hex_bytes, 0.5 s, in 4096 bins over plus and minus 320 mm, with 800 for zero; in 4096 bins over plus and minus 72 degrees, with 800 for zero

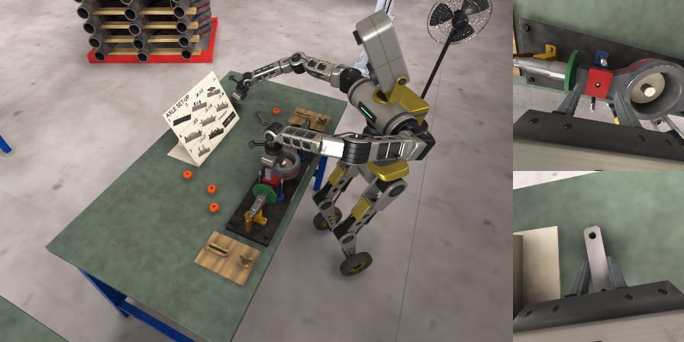R -139 1085 1537, -48 86 18, 34 0 94, 30. L 68 940 858, -1 100 0, 44 0 90, 58. Base. Camera 1933, 0 74 68, 100 -1 0

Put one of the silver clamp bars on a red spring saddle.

6F378E5928656DB4A3D1F800800800800800800798800800800
